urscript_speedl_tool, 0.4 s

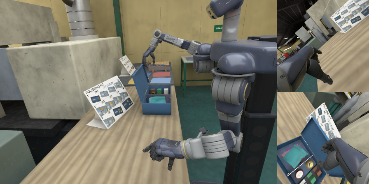R 76 250 1269, 16 99 3, -96 17 -22, 39, tips 15 20 124, 21 74 125, 4 74 125, -12 75 122, -28 77 109. L 38 474 495, -42 89 20, 79 46 -39, 71, tips 15 12 123, 15 -104 124, 6 -43 74, -10 -40 66, -22 -39 59. Base. Camera 603, -3 35 94, 100 8 0

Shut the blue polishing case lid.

speedl(in_tool([-0.041, 0.062, -0.051, -0.01, 0.06, 0.41]), a=5) # right
rq_move(151) # right
set_thumb([0.000, 0.000, 0.000]) # right
set_index([0.000, 0.000, 0.000]) # right
set_middle([0.000, 0.000, 0.000]) # right
set_ring([0.000, 0.000, 0.000]) # right
set_little([0.000, 0.000, 0.000]) # right
speedl(in_tool([-0.005, 0.041, -0.004, 0.16, -0.02, -0.02]), a=5) # left
rq_move(67) # left
set_thumb([0.000, 0.000, 0.000]) # left
set_index([0.000, 0.000, 0.000]) # left
set_middle([0.000, 0.000, 0.000]) # left
set_ring([0.000, 0.000, 0.000]) # left
set_little([0.000, 0.000, 0.000]) # left
set_base([0.000, 0.000, 0.000])
